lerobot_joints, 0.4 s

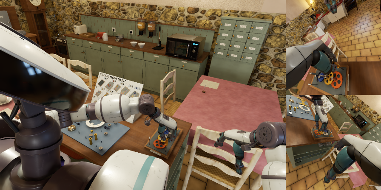R joints 10 55 26 124 75 -89 -10, 495 -456 251, 0 0 -100, 87 50 -1, 119, tips 21 -14 152, 30 130 154, 6 130 155. L joints 75 21 -72 100 62 -62 0, 630 -176 138, 6 -2 -100, -31 95 -4, 6, tips 21 -44 153, 34 -71 154, 9 -70 155. Torso joints 542. Base. Camera -108 -245 837, 83 25 -50, 30 -95 3
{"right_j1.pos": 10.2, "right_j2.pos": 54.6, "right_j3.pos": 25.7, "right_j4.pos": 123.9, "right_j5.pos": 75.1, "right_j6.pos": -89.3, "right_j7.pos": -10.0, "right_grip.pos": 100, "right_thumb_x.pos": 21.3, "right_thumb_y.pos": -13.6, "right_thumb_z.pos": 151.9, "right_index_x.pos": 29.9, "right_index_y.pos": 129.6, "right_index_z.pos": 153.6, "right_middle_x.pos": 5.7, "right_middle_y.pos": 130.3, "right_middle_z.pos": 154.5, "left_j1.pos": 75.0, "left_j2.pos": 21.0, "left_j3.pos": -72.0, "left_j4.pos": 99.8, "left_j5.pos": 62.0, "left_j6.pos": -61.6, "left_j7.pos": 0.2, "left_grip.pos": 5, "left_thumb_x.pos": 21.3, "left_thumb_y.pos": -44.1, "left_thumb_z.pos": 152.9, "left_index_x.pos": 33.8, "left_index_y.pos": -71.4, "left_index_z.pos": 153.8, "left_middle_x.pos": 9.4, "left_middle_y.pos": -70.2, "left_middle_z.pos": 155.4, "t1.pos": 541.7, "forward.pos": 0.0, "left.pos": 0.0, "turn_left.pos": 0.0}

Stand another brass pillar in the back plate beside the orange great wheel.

{"right_j1.pos": 10.2, "right_j2.pos": 54.6, "right_j3.pos": 25.7, "right_j4.pos": 123.9, "right_j5.pos": 75.1, "right_j6.pos": -89.3, "right_j7.pos": -10.0, "right_grip.pos": 100, "right_thumb_x.pos": 21.2, "right_thumb_y.pos": -13.5, "right_thumb_z.pos": 151.9, "right_index_x.pos": 30.0, "right_index_y.pos": 129.5, "right_index_z.pos": 153.6, "right_middle_x.pos": 5.7, "right_middle_y.pos": 130.2, "right_middle_z.pos": 154.5, "left_j1.pos": 74.2, "left_j2.pos": 21.1, "left_j3.pos": -72.5, "left_j4.pos": 99.9, "left_j5.pos": 60.6, "left_j6.pos": -60.7, "left_j7.pos": 0.1, "left_grip.pos": 0, "left_thumb_x.pos": 21.6, "left_thumb_y.pos": -48.7, "left_thumb_z.pos": 151.7, "left_index_x.pos": 33.1, "left_index_y.pos": -70.0, "left_index_z.pos": 153.7, "left_middle_x.pos": 8.7, "left_middle_y.pos": -65.7, "left_middle_z.pos": 153.6, "t1.pos": 541.7, "forward.pos": 0.0, "left.pos": 0.1, "turn_left.pos": 0.0}
